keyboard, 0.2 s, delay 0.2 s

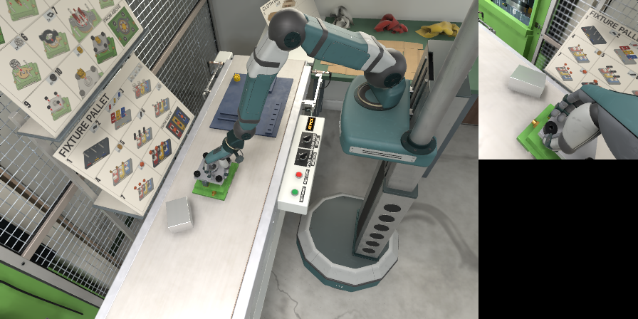R -198 969 666, -3 97 -22, -99 0 14, 32, tips 15 23 125, 23 70 126, 7 70 125. Base. Camera 1077, -10 79 60, 99 12 0

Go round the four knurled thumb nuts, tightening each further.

> a11 r5 w20 i6 q5
